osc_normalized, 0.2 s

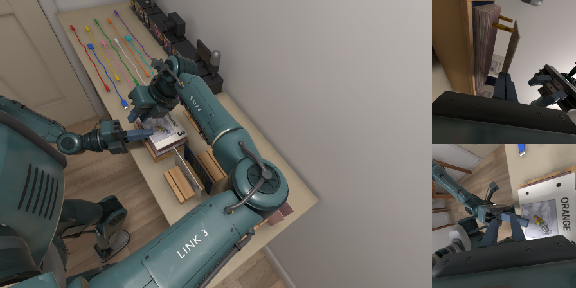R 343 130 164, -44 35 -83, 87 -7 -49, 26. L 357 112 97, 89 -45 2, 0 5 100, 1. Base. Camera 209 -249 665, 43 31 -85, 74 -65 14

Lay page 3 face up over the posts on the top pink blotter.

[0.075, -0.261, 0.006, 0.111, 0.067, 0.047, 0.53, 0.001, 0.052, -0.013, 0.000, 0.000, 0.000, 1.00, 0.000, 0.000, 0.000]
